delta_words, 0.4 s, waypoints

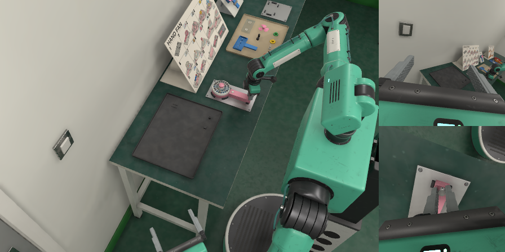R 321 1477 1131, 1 100 0, 9 0 -100, 15. L -37 1050 342, -41 7 91, 90 -13 41, 110. Base. Camera 1526, 1 84 54, 100 -1 0

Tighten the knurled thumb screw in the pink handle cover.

R left 1 cw 52 close 4 L right 0 tipaway 0 B500500500
